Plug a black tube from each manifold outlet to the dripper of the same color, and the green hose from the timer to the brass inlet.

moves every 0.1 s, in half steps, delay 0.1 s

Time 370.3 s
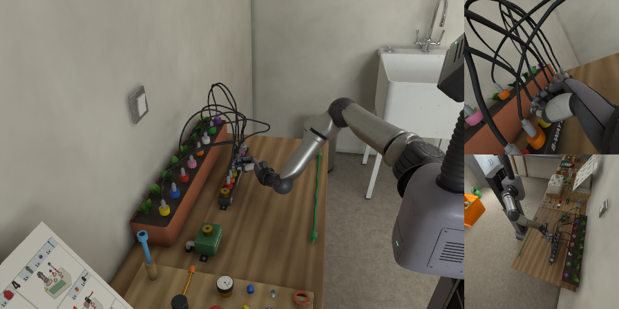C534 R497682507402513517517496598006t514530604i521547606m505549606r491536547e581624487

R497522495
R497524495
R498526492
R499526494
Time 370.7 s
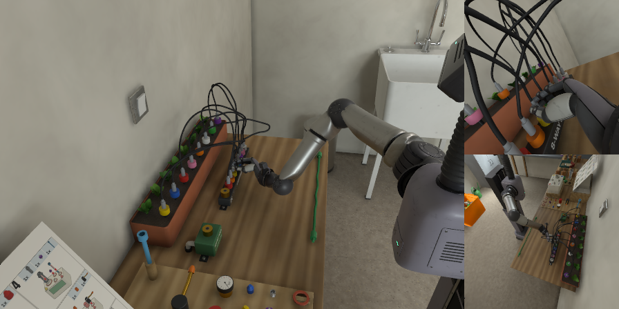C534 R497683506402513518517495598006t515530604i521548606m505550606r491536547e580625487

R497524495
R496518498
R497512499
R499506498
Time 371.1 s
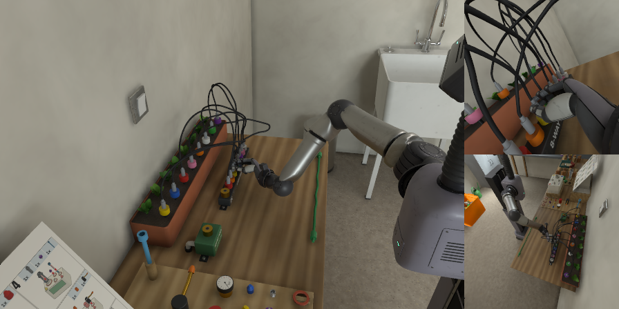C534 R497683506402512518517495598006t516531604i521549606m505551606r491536547e580625487

R500502500
R499502498
R499502498
R499502498
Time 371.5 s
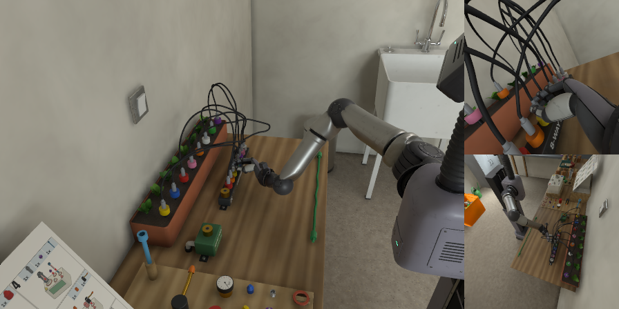C534 R497683507402514517517496598005t515531604i521549606m505550606r491536547e581624487

hold
hold
R501498509t500518493i497489496m500489495r500500501
R501492518499500494500t499508497i498496498m500496497r501499504
R498480520494502471500t498496500i500505499m501503499r501498506
